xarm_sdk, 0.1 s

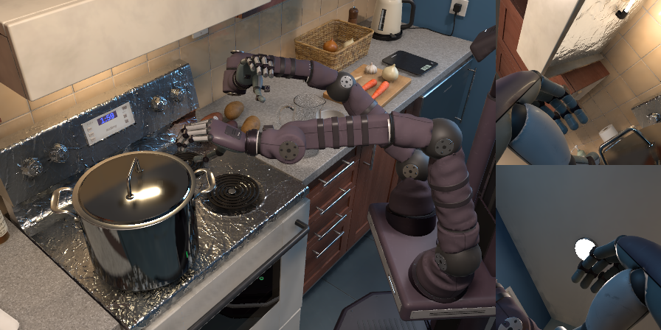R 557 -138 442, -18 98 -1, -24 -4 97, 60, tips 15 4 139, 21 79 140, 4 80 141, -13 80 136, -28 83 120. L 757 76 387, 79 -13 -60, -59 10 -80, 39, tips 15 -15 140, 21 -69 141, 4 -69 141, -13 -70 136, -28 -72 120. Camera 655 1115 1130, -3 -79 -61, -100 5 -1
right.set_servo_cartesian([557.1, -137.9, 442.0, 90.3, 13.9, -169.3])
right.set_gripper_position(447)
right.move_thumb(15.1, 4.4, 139.3)
right.move_index(20.8, 79.1, 140.3)
right.move_middle(3.6, 79.7, 140.7)
right.move_ring(-12.8, 80.0, 135.8)
right.move_little(-27.7, 82.8, 120.3)
left.set_servo_cartesian([757.0, 76.0, 387.4, -126.5, 0.2, -99.7])
left.set_gripper_position(288)
left.move_thumb(15.1, -15.3, 139.6)
left.move_index(21.3, -69.0, 140.9)
left.move_middle(3.5, -68.9, 140.7)
left.move_ring(-13.1, -69.5, 135.9)
left.move_little(-27.7, -71.5, 120.3)

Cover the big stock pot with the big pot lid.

right.set_servo_cartesian([557.2, -137.9, 442.0, 90.4, 13.9, -169.4])
right.set_gripper_position(445)
right.move_thumb(15.2, 4.3, 139.2)
right.move_index(21.4, 79.3, 140.3)
right.move_middle(3.6, 79.9, 140.7)
right.move_ring(-12.9, 80.0, 135.8)
right.move_little(-27.6, 82.5, 120.1)
left.set_servo_cartesian([720.9, 81.7, 398.9, -127.1, 0.5, -99.7])
left.move_thumb(15.0, -14.5, 139.4)
left.move_index(21.7, -69.4, 141.1)
left.move_middle(3.5, -69.2, 141.0)
left.move_ring(-13.0, -69.6, 135.9)
